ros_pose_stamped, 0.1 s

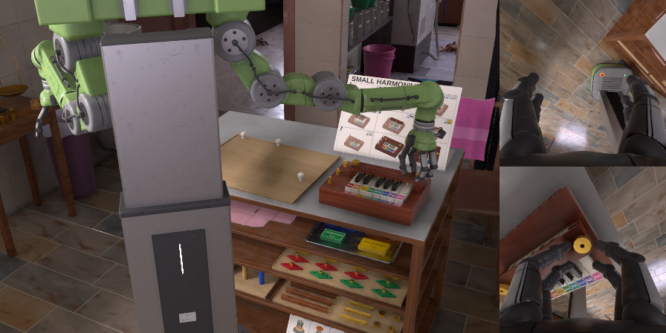R 42 -744 896, -2 7 -100, -95 -31 0, 32, tips 18 -24 146, 18 24 147, -18 23 146, -18 -23 146. L 398 348 1011, 0 0 -100, 0 -100 0, 126, tips 18 74 147, 18 -74 147, -18 -74 147, -18 74 147. Base. Camera -1388 -15 1715, 88 -13 -45, -16 -99 -4
right_pose: {position: {x: 0.0424, y: -0.7438, z: 0.8962}, orientation: {x: -0.810, y: 0.585, z: 0.030, w: 0.020}}
right_gripper: {position: 0.0324}
right_thumb: {thumb_x: 0.0182, thumb_y: -0.0244, thumb_z: 0.1464}
right_index: {index_x: 0.0184, index_y: 0.0240, index_z: 0.1471}
right_middle: {middle_x: -0.0184, middle_y: 0.0234, middle_z: 0.1464}
right_ring: {ring_x: -0.0184, ring_y: -0.0235, ring_z: 0.1464}
left_pose: {position: {x: 0.3979, y: 0.3481, z: 1.0114}, orientation: {x: -1.000, y: 0.000, z: 0.000, w: 0.001}}
left_gripper: {position: 0.1261}
left_thumb: {thumb_x: 0.0184, thumb_y: 0.0740, thumb_z: 0.1466}
left_index: {index_x: 0.0184, index_y: -0.0741, index_z: 0.1465}
left_middle: {middle_x: -0.0184, middle_y: -0.0741, middle_z: 0.1465}
left_ring: {ring_x: -0.0184, ring_y: 0.0741, ring_z: 0.1465}
base: {forward: 0.0000, left: 0.0000, turn_left: 0.000}

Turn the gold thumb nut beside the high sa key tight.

right_pose: {position: {x: 0.0436, y: -0.7440, z: 0.8972}, orientation: {x: -0.809, y: 0.586, z: 0.030, w: 0.020}}
right_gripper: {position: 0.0217}
right_thumb: {thumb_x: 0.0182, thumb_y: -0.0194, thumb_z: 0.1464}
right_index: {index_x: 0.0184, index_y: 0.0180, index_z: 0.1461}
right_middle: {middle_x: -0.0184, middle_y: 0.0184, middle_z: 0.1464}
right_ring: {ring_x: -0.0184, ring_y: -0.0185, ring_z: 0.1464}
left_pose: {position: {x: 0.3978, y: 0.3482, z: 1.0115}, orientation: {x: -1.000, y: 0.000, z: 0.001, w: 0.001}}
base: {forward: 0.0001, left: -0.0003, turn_left: 0.000}
